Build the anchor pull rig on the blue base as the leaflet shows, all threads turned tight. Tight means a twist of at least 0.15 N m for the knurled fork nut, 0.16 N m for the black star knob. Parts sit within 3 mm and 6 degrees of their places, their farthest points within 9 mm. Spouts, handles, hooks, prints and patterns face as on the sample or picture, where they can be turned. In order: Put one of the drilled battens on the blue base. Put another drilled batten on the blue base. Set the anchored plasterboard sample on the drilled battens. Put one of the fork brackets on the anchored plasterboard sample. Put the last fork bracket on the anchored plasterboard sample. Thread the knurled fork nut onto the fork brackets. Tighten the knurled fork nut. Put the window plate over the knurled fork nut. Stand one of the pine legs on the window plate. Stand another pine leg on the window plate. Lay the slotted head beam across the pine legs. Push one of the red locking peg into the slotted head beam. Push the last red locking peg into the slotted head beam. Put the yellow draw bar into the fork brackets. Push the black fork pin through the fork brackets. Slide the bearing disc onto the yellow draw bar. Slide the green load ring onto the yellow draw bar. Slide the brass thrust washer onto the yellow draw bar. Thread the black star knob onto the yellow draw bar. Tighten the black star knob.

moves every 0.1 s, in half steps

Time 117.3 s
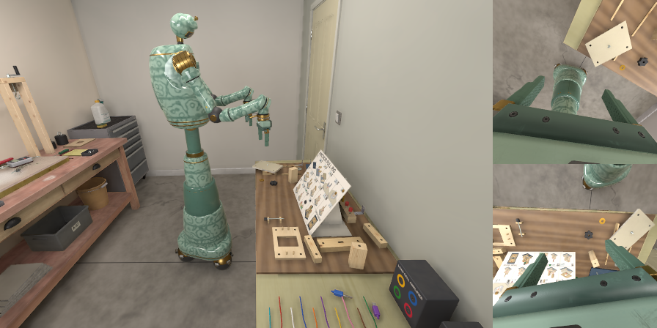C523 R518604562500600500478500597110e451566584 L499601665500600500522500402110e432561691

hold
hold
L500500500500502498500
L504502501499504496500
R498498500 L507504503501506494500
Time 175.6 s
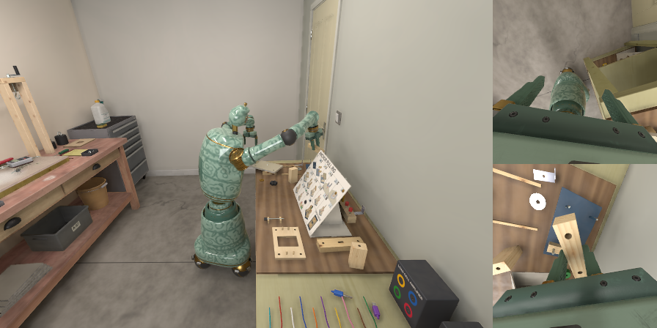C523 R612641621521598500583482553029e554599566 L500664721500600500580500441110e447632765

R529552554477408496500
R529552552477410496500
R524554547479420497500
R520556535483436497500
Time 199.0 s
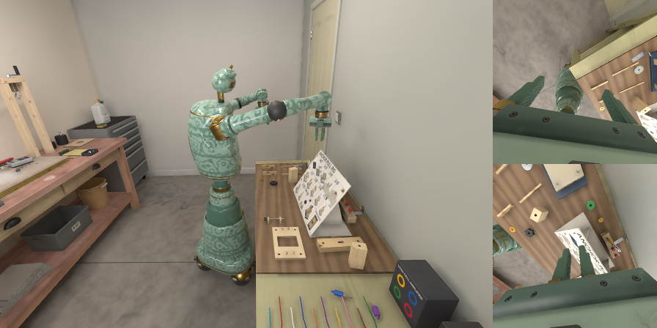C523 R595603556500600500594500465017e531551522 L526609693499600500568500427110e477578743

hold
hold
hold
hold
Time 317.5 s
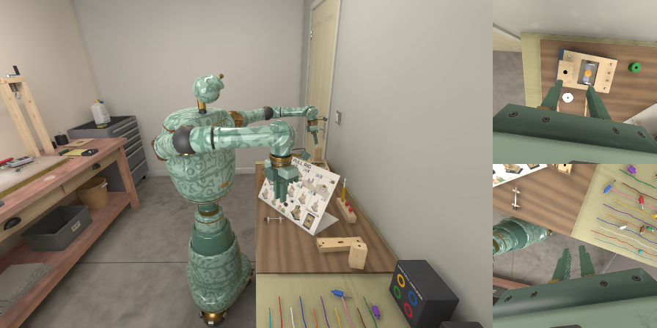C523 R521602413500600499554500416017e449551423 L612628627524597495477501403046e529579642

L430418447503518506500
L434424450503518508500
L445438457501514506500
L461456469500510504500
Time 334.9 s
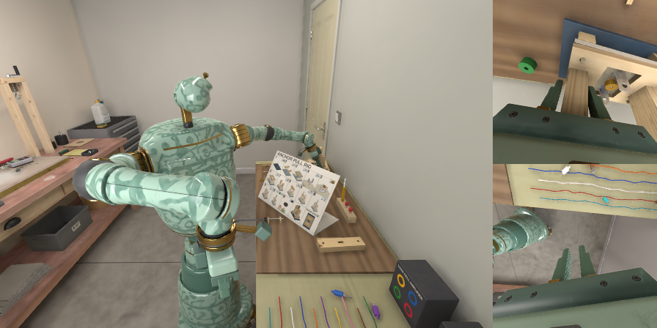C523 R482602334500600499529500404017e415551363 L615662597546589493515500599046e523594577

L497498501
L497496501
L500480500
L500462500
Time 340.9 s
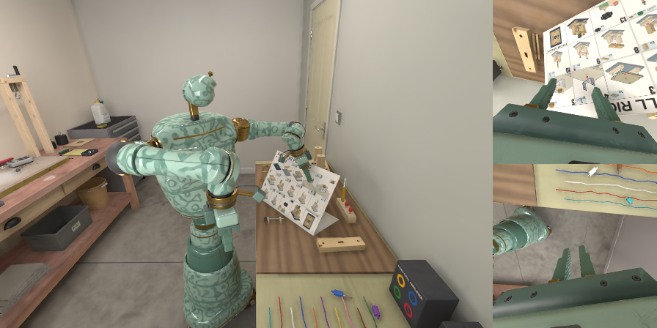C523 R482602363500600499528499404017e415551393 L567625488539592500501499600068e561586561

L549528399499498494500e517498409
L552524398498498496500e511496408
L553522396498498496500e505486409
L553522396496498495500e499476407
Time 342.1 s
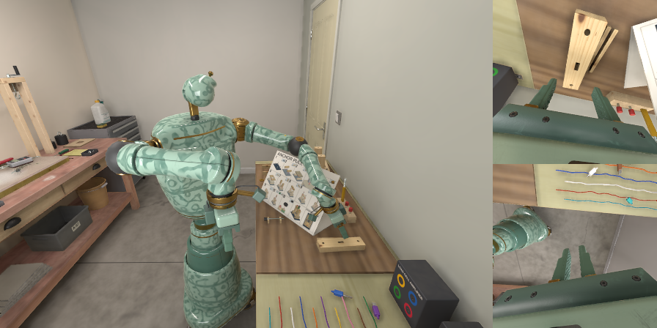C523 R482602364500600499528499404017e415551393 L590664440545589501498500600068e555592508

L501570503
L501548503
L502522504
hold
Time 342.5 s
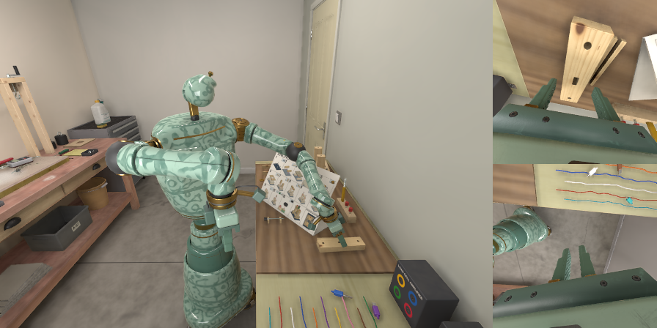C523 R482602363500600499528500404017e415551393 L590672440545589500498501600068e552597506

L501500503
hold
hold
hold
L500512500
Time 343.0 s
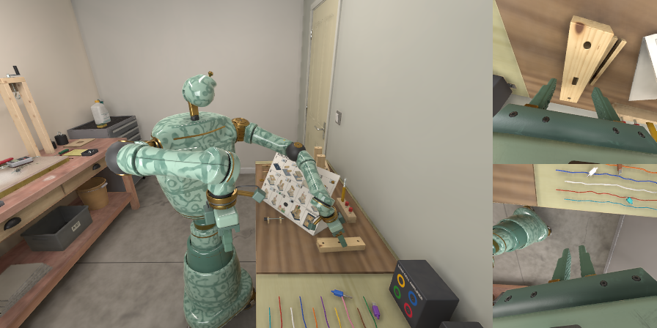C523 R482602363500600499528500404017e415551393 L591673440545589500498501600068e553598506

L500524500
L500528500
L500528500
L500518500
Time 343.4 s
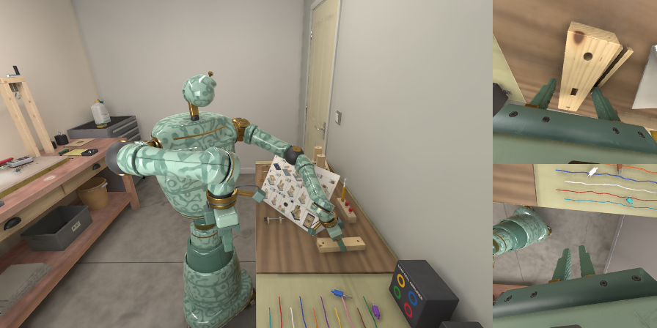C523 R482602363500600499528500404017e415551393 L591679440544590500498501600068e550601505

hold
hold
L499498502500500500460
L499498502500500500460
L499498502500500500460
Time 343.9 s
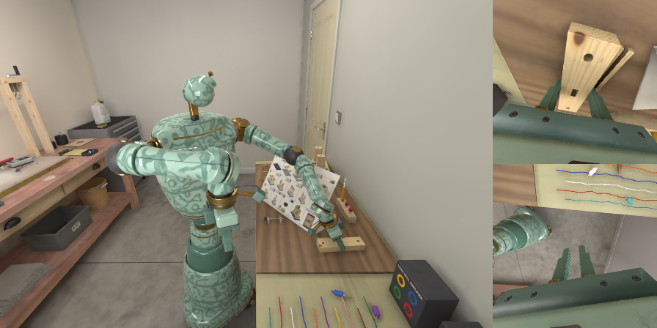C523 R482602363500600499528500404017e415551393 L591679440545590500498501600049e550602504

L499498502500500500490
L500498500500500500490
L500498500500500500490
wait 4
L499480502
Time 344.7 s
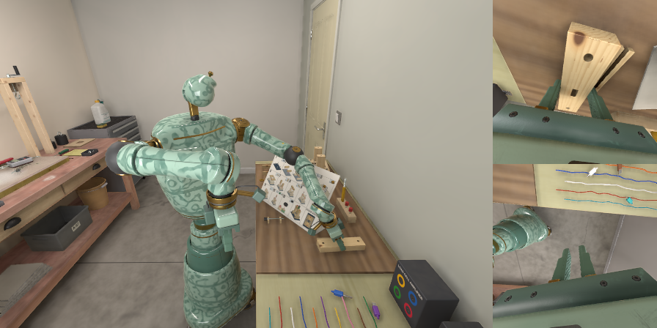C523 R482602363500600499528500404017e415551393 L591679440545590500498501600049e550602504

L499458502
L500432500
L500410500
L500392500
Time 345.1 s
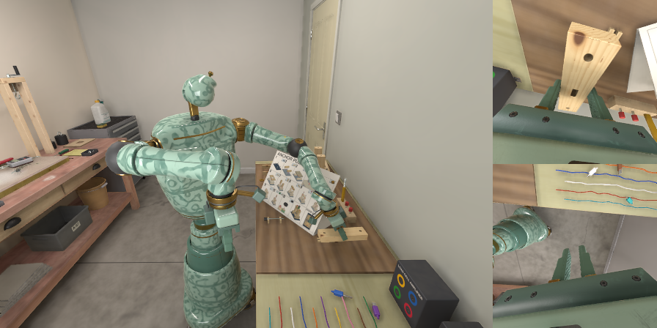C523 R482602363500600500528500404017e415551393 L591663440545589500498501600049e554593508

L499382502
L499376502
L501376503500498500500
L503378511499496502500
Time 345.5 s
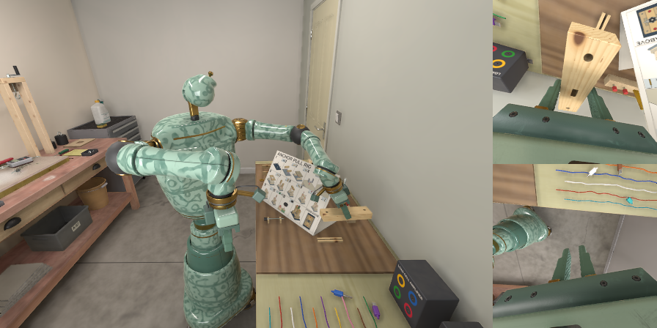C523 R482602363500600500528500404017e415551393 L591636440544590500497501600049e558578511

L503380521499494502500
L506384539501492503500
L507392556501488503500
L511410577498482503500
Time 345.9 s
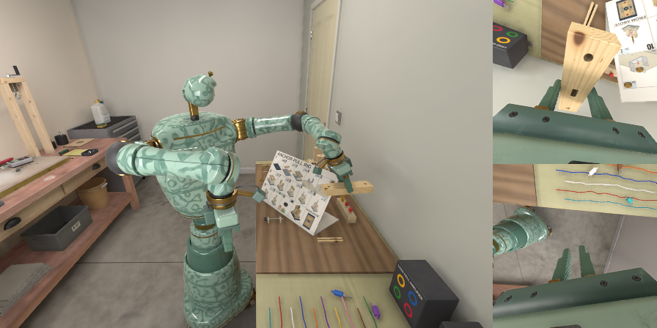C523 R482602363500600500528500404017e415551393 L592614448543590502492502600049e560564519

L513430596499478506500
L516454609499476506500
L518476618499474506500
L518496622500472504500
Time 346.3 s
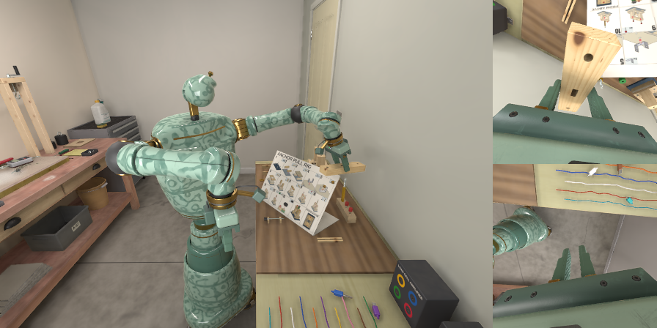C523 R482602363500600500528500404017e415551393 L596604475538592508472504596049e562559539

L518508622500472504500
L518516622500472504500
L518520622501470506500
L518522622502472504500
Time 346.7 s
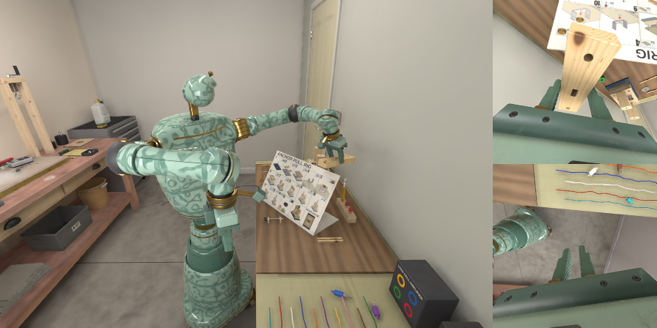C523 R482602364500600500528500404017e415551393 L600608501532594515452502588049e561564559

L518522622501472503500
L516522621501472503500
L516524621502472501500
L518522622502472501500
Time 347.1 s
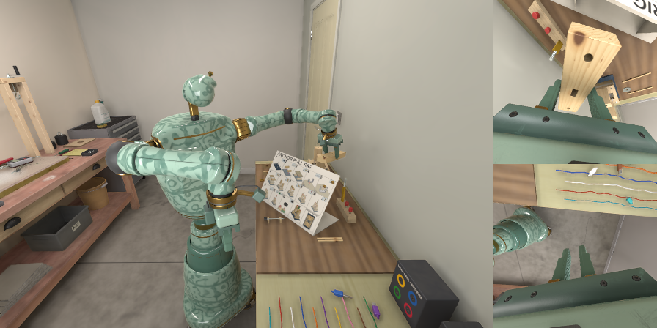C523 R482602364500600500528500404017e415551393 L604613528527594521435502576049e555571577

L518522622503472502500
L518522622504472500500
L518520622506472499500
L518522622506472499500
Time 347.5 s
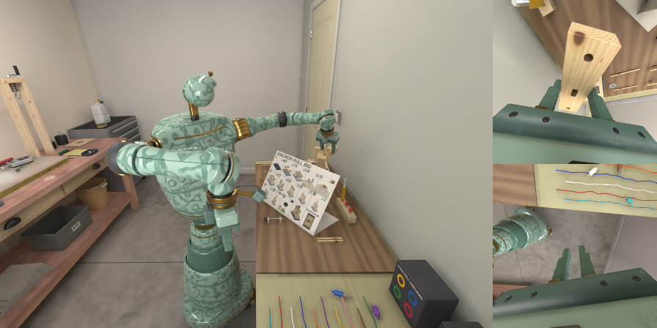C523 R482602364500600500528500404017e415551393 L608618554521594528420500561049e548578589

L516522621503472499500
L518522622504472498500e472510534
L518520622507472497500e475496529
Re502498501 L517520624507472497500e479486522
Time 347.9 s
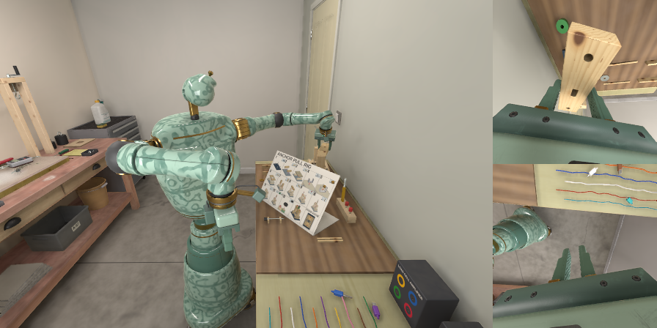C523 R482602364500600499528500404017e415551393 L612623580515593534409499542049e541580596

Re502500501 L517520624507472497500e485482517
L518518622508472495500e491480506
L519520620506474494500e499486502
L515526608506476494500e504500498
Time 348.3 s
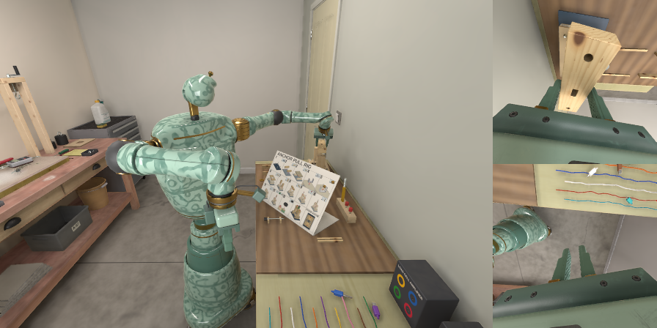C523 R482602364500600499528500404017e415550393 L616629607509591540403500523049e539577598

L513532588508480495500
L509536550
L503534518
L500520504
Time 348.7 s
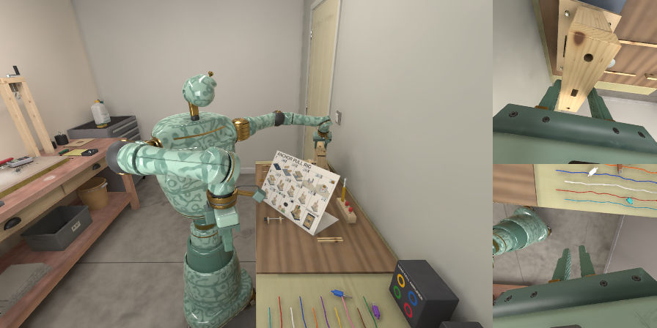C523 R482602364500600499528500404017e415550393 L617636615508590543401501517049e541578597

L497504501
hold
L499498502500498500500
hold
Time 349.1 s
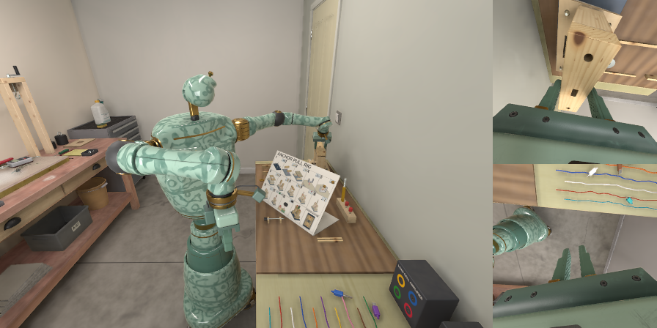C523 R482602364500600499528500404017e415550393 L617637616508590543401501516049e541578597

hold
hold
L498500499501500498500
L498504496
L498506499
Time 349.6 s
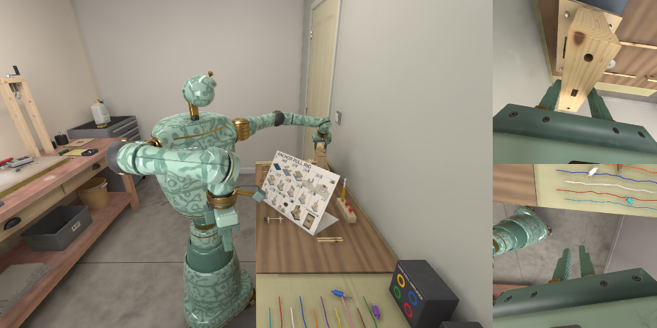C523 R482602364500600499528500404017e415550393 L617638615508590543401502516049e541578597

L499504502
hold
hold
L500500500501500498512
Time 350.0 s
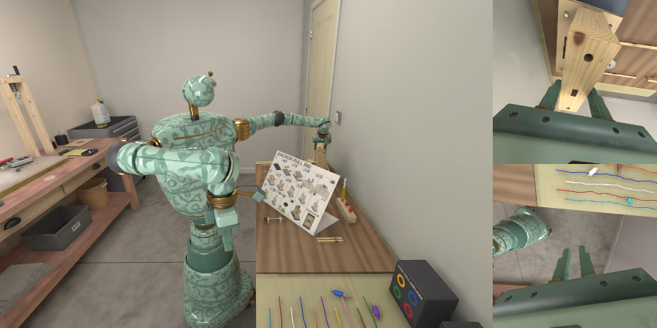C523 R482602364500600499528500404017e415550393 L617638615508590543401502516050e541578597

hold
hold
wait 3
L498496499
L498478499
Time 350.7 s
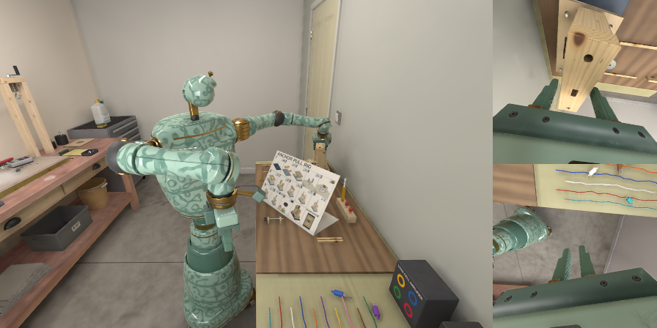C523 R482602364500600499528500404017e415550393 L617638615509590544401502516061e541578597

L499462494497504501500
L500460469494516506500
L500464439492528509500
L501480408490542513500
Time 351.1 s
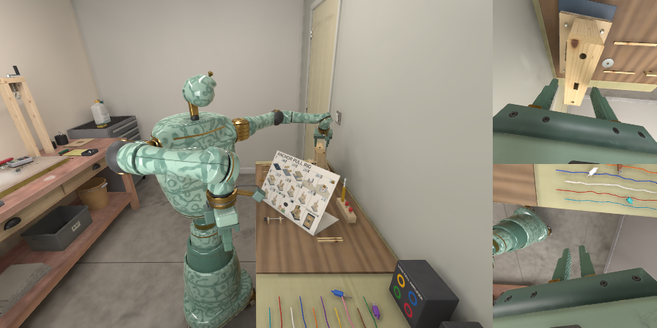C523 R481602364500600499528500404017e415550393 L617631610510591540403500524061e540577598

L502494388488554516500
L503500379486558515500
L503502379485560512500
L502502381487560509500
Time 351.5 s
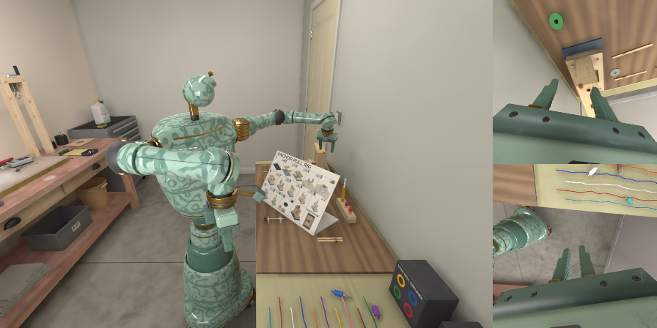C523 R482602364500600499528500404017e415550393 L618629586514595527421495561061e542576595

L501500378487560506500
L501500378488560504500
L503500379489562503500
L503500379488562500500
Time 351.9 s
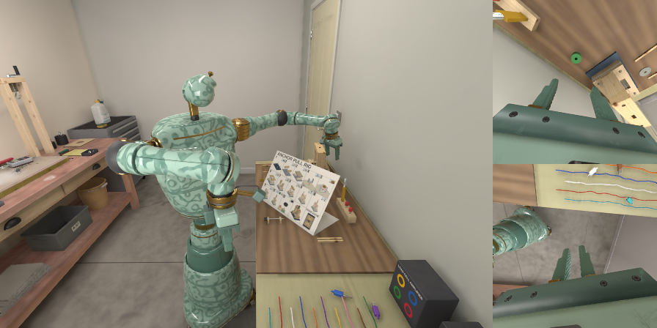C523 R481602364500600499528500404017e415550393 L618629559519597511458498591061e547576590

L502498381490560496500
L502498381492560495500
L502500381491560492500
L502498381491560487500
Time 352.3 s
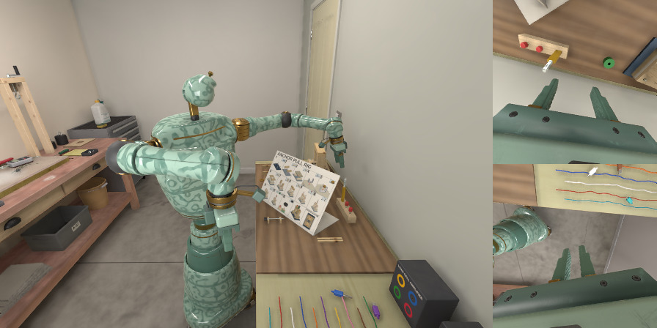C523 R481602364500600499528500404017e415550393 L619629528524597493509505599061e552577582

L502498381492560486500e525498457
L502500381493558484500e526498450
L503504382494558482500e523504448
L502524388496554481500e521512447
